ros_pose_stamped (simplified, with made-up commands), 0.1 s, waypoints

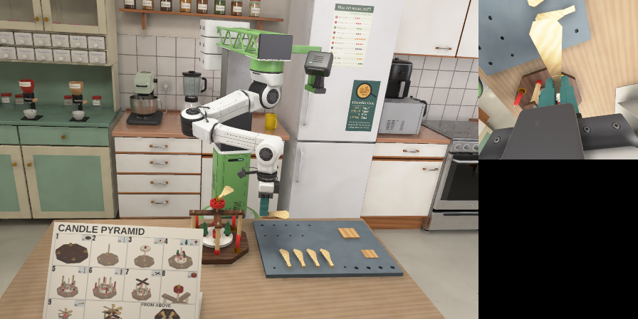R 758 -139 203, 2 0 -100, 94 -35 1, 11. Base. Camera 1811 -602 834, -88 30 -36, 30 95 6
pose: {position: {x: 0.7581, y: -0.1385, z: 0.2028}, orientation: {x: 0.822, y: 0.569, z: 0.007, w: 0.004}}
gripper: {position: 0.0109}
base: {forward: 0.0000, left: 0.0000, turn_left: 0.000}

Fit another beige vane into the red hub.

pose: {position: {x: 0.7345, y: -0.1748, z: 0.2175}, orientation: {x: 0.884, y: 0.468, z: 0.007, w: 0.004}}
gripper: {position: 0.0000}
base: {forward: 0.0006, left: -0.0002, turn_left: 0.000}
